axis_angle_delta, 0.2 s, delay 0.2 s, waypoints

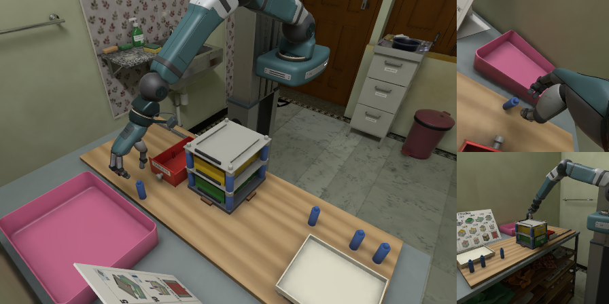R -41 -702 959, 0 1 -100, -16 -99 -1, 33, tips 15 23 124, 24 71 125, 7 71 125. Base. Camera 519 -990 1486, -48 62 -63, 78 62 2

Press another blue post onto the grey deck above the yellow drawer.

position: -0.3 -0.1 -0.2; rotation: -0.96 0.21 0.18 0.4; gripper: 3.4; thumb: 0.0 0.0 0.0
base: -0.1 0.0 0.0
